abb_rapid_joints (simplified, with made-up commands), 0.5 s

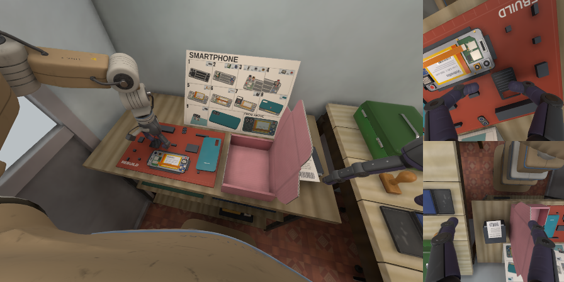R joints 148 39 -107 137 -70 43 100, 254 -239 277, 0 0 -100, 0 100 0, 126, tips 0 -74 146, 0 74 147. L joints 97 43 -113 100 -70 1 39, 390 320 32, 0 0 -100, 30 95 0, 48, tips 0 33 130, 0 -32 131. Torso joints 482. Base. Camera 94 19 542, 57 15 -80, 25 -97 0
T_ROB_R: MoveAbsJ [147.6,39.0,-106.7,137.3,-70.4,43.5,99.6], v10, fine, tool0;
T_ROB_R: g_MoveTo 126.1;
T_ROB_R: Set_thumb [0.0,-74.4,146.1];
T_ROB_R: Set_index [0.0,73.6,146.7];
T_ROB_L: MoveAbsJ [97.1,42.7,-113.4,99.7,-69.6,0.7,38.8], v10, fine, tool0;
T_ROB_L: g_MoveTo 47.9;
T_ROB_L: Set_thumb [0.0,32.7,130.3];
T_ROB_L: Set_index [0.0,-31.9,130.6];
Set_torso [481.9];
Set_base [0.0,0.0,0.0];

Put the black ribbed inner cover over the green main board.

T_ROB_L: MoveAbsJ [95.8,43.0,-111.4,92.7,-71.3,1.8,51.1], v60, fine, tool0;
T_ROB_L: g_MoveTo 48.3;
T_ROB_L: Set_thumb [0.0,32.7,130.2];
T_ROB_L: Set_index [0.0,-31.6,130.9];
Set_base [0.1,-0.1,0.0];
